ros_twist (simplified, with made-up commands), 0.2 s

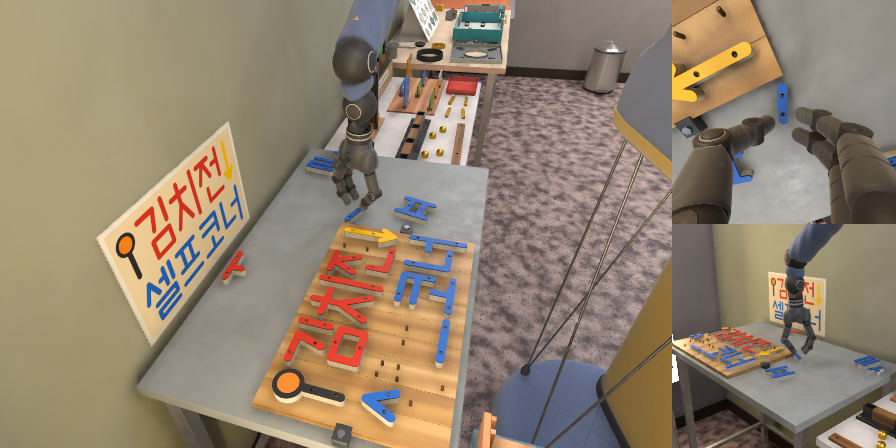R 668 -289 55, 4 -4 -100, 69 -72 6, 23, tips 0 -23 176, 15 22 178, -15 22 178. Base. Camera 685 655 724, 4 -78 -62, -100 0 -5

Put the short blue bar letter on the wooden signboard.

twist: {linear: {x: -0.001, y: -0.006, z: -0.028}, angular: {x: 0.00, y: 0.00, z: 0.00}}
gripper: {position: 0.022}
thumb: {thumb_x: 0.000, thumb_y: 0.000, thumb_z: 0.000}
index: {index_x: 0.000, index_y: 0.000, index_z: 0.000}
middle: {middle_x: 0.000, middle_y: 0.000, middle_z: 0.000}
cmd_vel: {linear: {x: 0.000, y: 0.000}, angular: {z: 0.00}}
